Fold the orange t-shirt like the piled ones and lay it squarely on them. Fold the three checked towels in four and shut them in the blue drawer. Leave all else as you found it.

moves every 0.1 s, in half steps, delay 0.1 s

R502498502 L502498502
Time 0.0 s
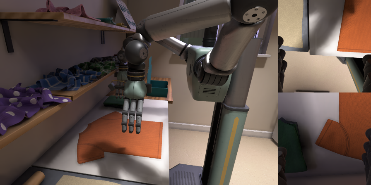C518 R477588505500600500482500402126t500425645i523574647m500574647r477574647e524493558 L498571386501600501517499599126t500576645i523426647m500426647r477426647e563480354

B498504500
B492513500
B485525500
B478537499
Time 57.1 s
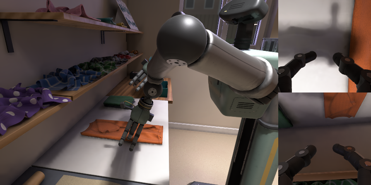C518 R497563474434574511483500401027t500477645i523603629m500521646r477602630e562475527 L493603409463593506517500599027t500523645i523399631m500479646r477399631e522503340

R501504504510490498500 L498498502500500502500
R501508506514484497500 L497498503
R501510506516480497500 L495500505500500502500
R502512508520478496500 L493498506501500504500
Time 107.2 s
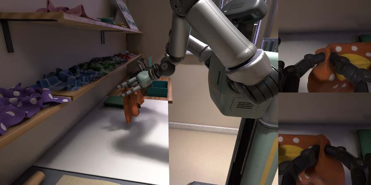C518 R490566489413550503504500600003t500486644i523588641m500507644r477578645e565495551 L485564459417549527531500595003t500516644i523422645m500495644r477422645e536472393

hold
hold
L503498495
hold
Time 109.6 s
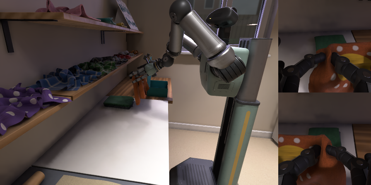C518 R503566557413550504504500600003t500486645i523588641m500507644r477578645e577495617 L497564527417549527531501595003t500516644i523422645m500495644r477422645e548472460

B500490500
hold
Lt500484493m500520489
Lt500485493m500519490
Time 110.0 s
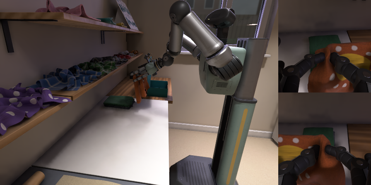C518 R504565562413550504504500600003t500486645i523588641m500507644r477578645e578494623 L498564532417549527531500595003t500516645i523422645m500495644r477422645e549472465

hold
hold
Lt500485494
hold
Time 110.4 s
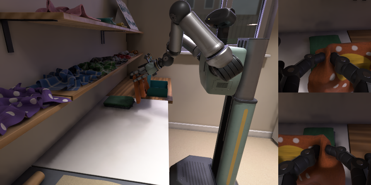C518 R504565562413550504505500600003t500486645i523588641m500507644r477578645e579495623 L498564532417549527532500595003t500516644i523422645m500495644r477422645e549472465

hold
hold
hold
hold
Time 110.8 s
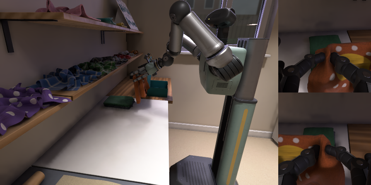C518 R504565562413550504505500600003t500486645i523588641m500507644r477578645e579495623 L498564532417549527531500595003t500516645i523422645m500495644r477422645e549472466

hold
hold
hold
hold
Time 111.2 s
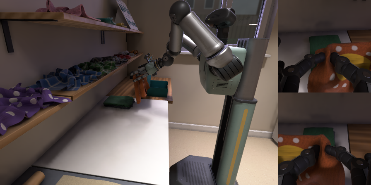C518 R504565562413550504504500600003t500486645i523588641m500507644r477578645e579495623 L498564532417549527531500595003t500516645i523422645m500495644r477422645e549472465

hold
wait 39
R498498498500500502500 L498498498500500502500
R491498498 L491498498
R485498497501500504500 L485500497501500504500
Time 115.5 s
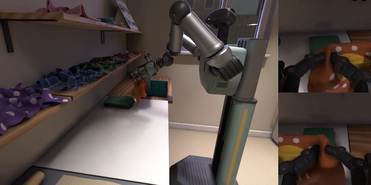C518 R503566562413549504505500600003t500486645i523588641m500507644r477578645e579495623 L498564532417549527532501595003t500516645i523422645m500495644r477422645e549473466

R481498496501500506500 L481498498503500505500
R479500496499498506500 L477498499503500505500
R477498499500498508500 L475498497503498505500
R477498499502500508500t500517492m500479489 L477500499502498508500
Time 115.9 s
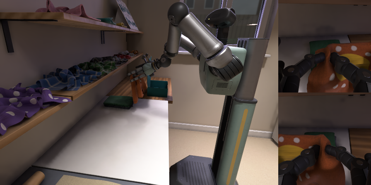C518 R498566562411546503504500600003t500486645i523588641m500507644r477578645e578498624 L493564532415546528531500595003t500516645i523422645m500495645r477422645e547474465

R477498499502500508500t500516493m500480490r500499500 L477498499502500508500
R477498499500498508500t500515493m500481490 L479500496503500505500
R477500499499498506500t500517492m500479489 L479500496504500507500
R479504498499500506500t500520490m500475485r500501500 L477504499504500507500
